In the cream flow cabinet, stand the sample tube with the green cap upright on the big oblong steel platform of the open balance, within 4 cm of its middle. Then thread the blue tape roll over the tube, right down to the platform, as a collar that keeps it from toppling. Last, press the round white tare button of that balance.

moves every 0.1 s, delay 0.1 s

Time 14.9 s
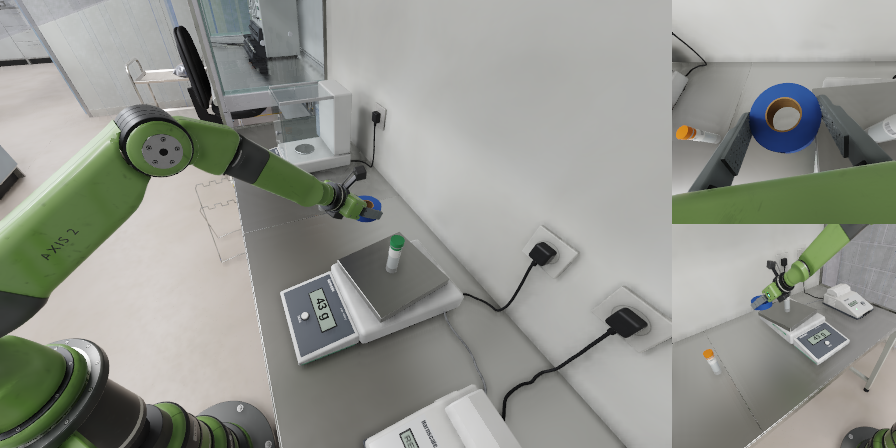C543 R526614386562562549562500422082

R529475446500510500500
R529480445500510499500
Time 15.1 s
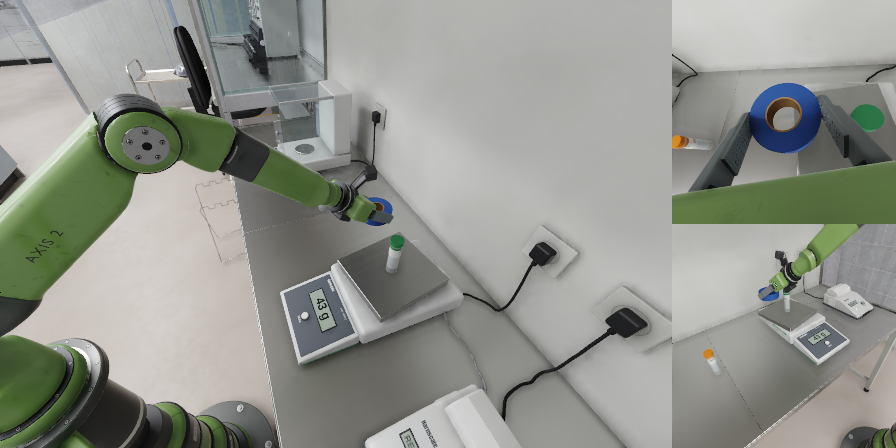C543 R530611378564562546558500419082

R527485448500510499500
R521491458500508500500
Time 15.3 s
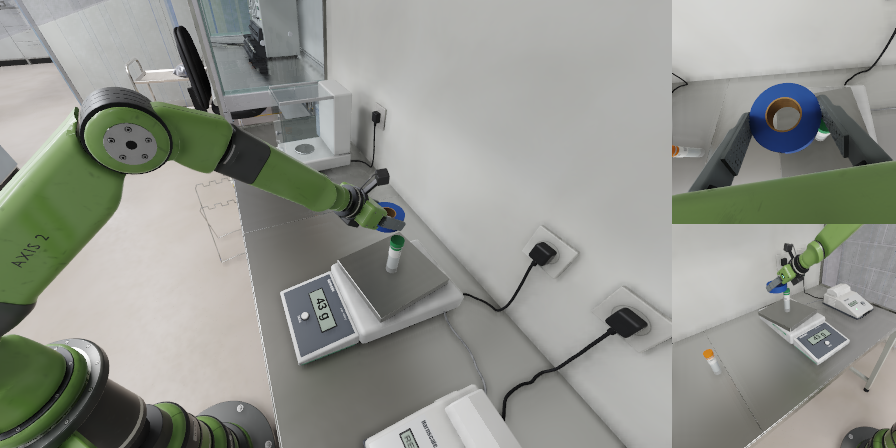C543 R536607367568561541552500415082

R514495471500505500500
R508497485500503500500
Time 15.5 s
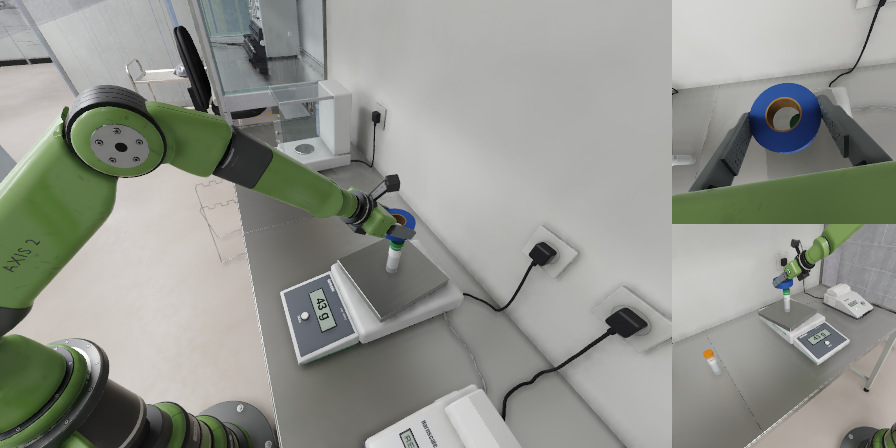C543 R538607363568562539550500413082

hold
R501498498
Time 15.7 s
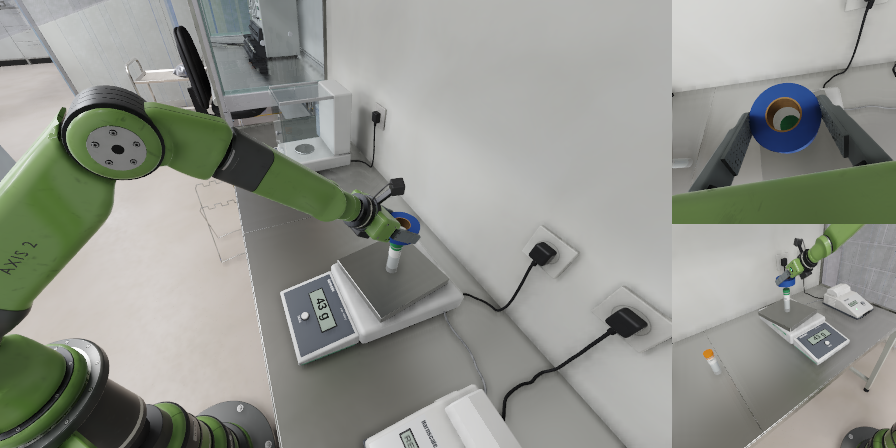C543 R539607361569562539549500413082

hold
hold
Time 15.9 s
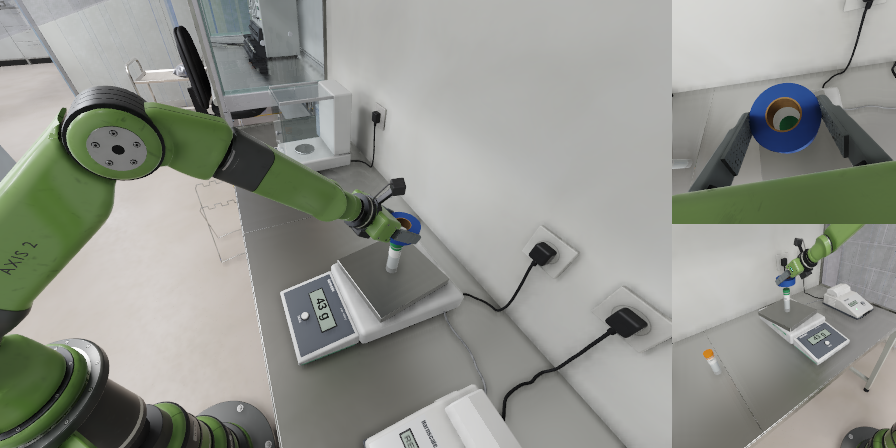C543 R539607361569562538549500413082

R499504500
R499509500
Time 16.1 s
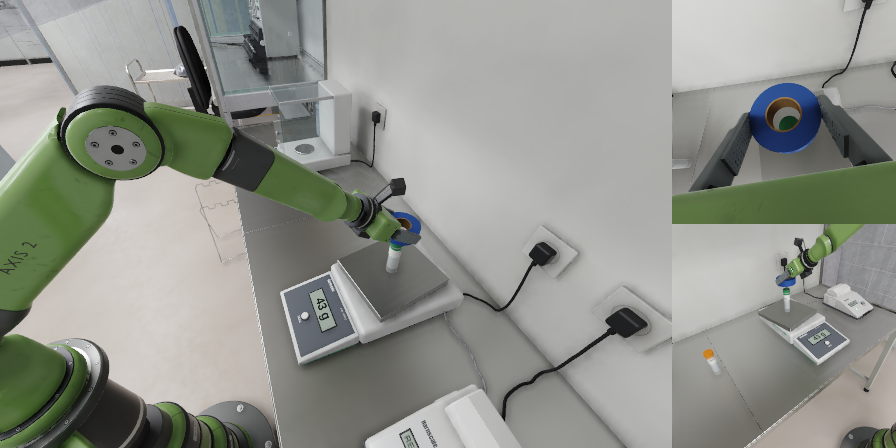C543 R539607361569562538549500413082

R498514500
R499515499
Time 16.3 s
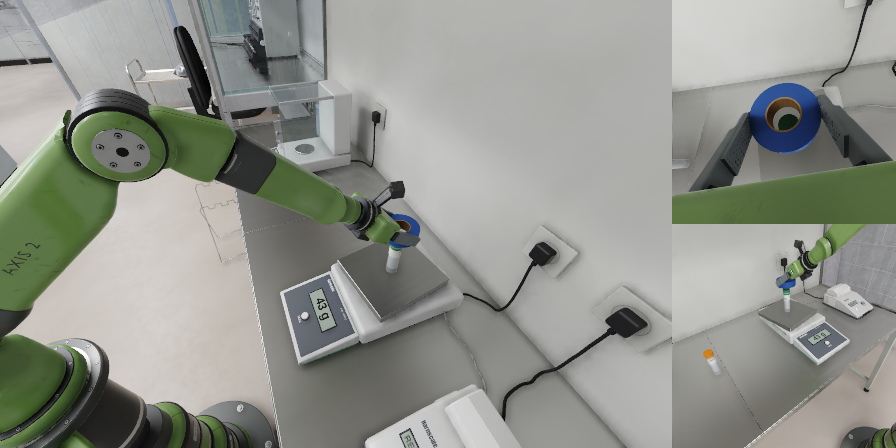C543 R539609361569562538549500413082

R499517499
R499518499
